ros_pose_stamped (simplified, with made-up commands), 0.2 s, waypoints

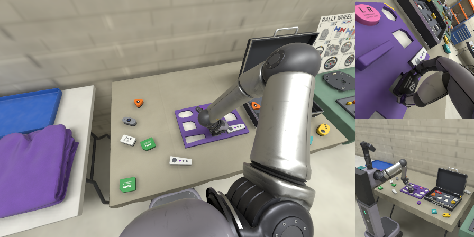R 381 -295 45, 0 0 -100, 0 -100 0, 43, tips 13 7 105, 20 63 106, 5 63 105, -9 36 47. Base. Head -14 57. Camera 118 -19 664, 52 -13 -84, -25 -97 0
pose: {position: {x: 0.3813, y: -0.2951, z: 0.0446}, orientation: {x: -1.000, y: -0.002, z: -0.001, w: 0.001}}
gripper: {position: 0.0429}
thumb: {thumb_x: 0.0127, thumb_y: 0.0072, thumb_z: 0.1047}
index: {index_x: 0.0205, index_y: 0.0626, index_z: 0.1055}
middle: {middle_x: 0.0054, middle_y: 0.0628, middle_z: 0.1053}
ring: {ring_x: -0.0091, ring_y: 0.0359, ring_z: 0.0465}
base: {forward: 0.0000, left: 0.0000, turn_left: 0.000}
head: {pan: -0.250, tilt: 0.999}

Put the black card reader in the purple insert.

pose: {position: {x: 0.3819, y: -0.2961, z: 0.0420}, orientation: {x: -1.000, y: 0.001, z: -0.002, w: 0.001}}
gripper: {position: 0.0280}
thumb: {thumb_x: 0.0136, thumb_y: 0.0253, thumb_z: 0.1028}
index: {index_x: 0.0187, index_y: 0.0534, index_z: 0.1033}
middle: {middle_x: 0.0050, middle_y: 0.0542, middle_z: 0.1030}
ring: {ring_x: -0.0086, ring_y: 0.0355, ring_z: 0.0469}
base: {forward: 0.0000, left: -0.0001, turn_left: 0.000}
